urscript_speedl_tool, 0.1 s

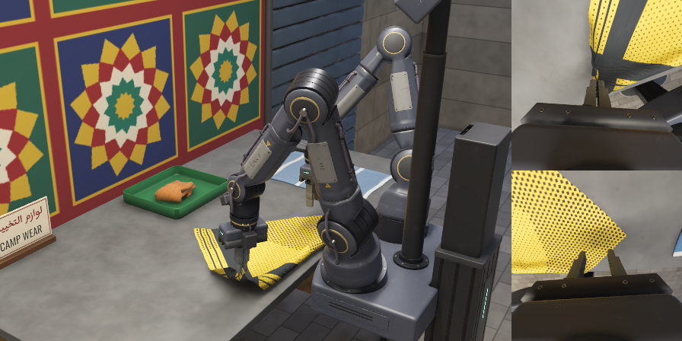R 179 821 1722, 0 100 0, 53 0 85, 40. L -31 830 1355, -6 100 4, 89 3 45, 3. Base. Camera 1714, 0 39 92, 100 -1 0

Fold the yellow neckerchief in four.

speedl(in_tool([0.155, -0.137, -0.040, 0.00, 0.00, -0.47]), a=5) # right
rq_move(162) # right
speedl(in_tool([0.000, 0.000, 0.000, 0.00, 0.00, 0.00]), a=5) # left
rq_move(245) # left
set_base([0.000, 0.000, 0.00])
